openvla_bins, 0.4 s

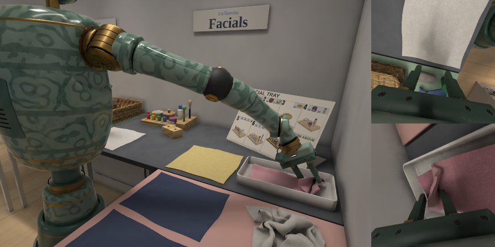R 419 191 735, 50 86 -3, -68 42 61, 34. L -474 -73 1191, -2 95 32, -47 27 -84, 54. Base. Camera 448, 1 -95 -31

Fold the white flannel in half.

133 127 123 134 141 125 79 128 128 128 128 128 128 125 128 128 128
